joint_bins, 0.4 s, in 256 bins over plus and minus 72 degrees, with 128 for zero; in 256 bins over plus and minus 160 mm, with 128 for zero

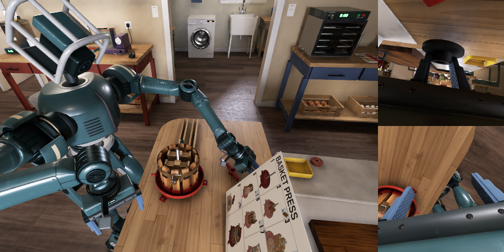R joints 134 61 -125 118 -70 85 85, 385 -272 1004, 1 1 -100, -57 -82 -1, 106. L joints 86 19 -112 59 -130 39 71, 731 151 842, 74 1 -67, -1 100 0, 33. Torso joints 346. Base. Camera 665 -440 1504, -31 73 -61, 93 38 -2

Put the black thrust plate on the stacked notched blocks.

128 128 128 128 128 128 128 245 144 146 131 175 123 146 135 47 128 128 128 128
